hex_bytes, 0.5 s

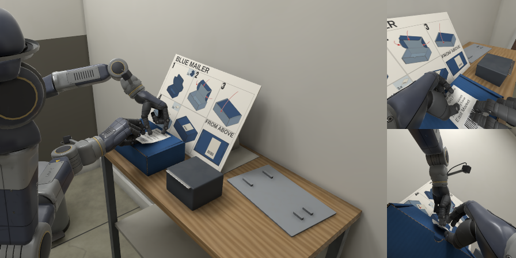R -156 508 915, 63 53 58, 38 -85 37, 16, tips 15 29 124, 23 60 125, 6 61 125, -10 41 61, -21 40 55. L -102 516 965, 9 87 -49, -99 0 -17, 16, tips 15 -25 124, 15 -68 125, 6 -44 75, -10 -40 66, -21 -39 59. Base. Camera 1402, 2 46 89, 100 -4 0

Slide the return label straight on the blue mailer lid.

7F37FB817C967F8828D0080080080080080080080080080080180181E80480482D7E8802835800800800D6A800800800800800800800800800800800800800800800800800800
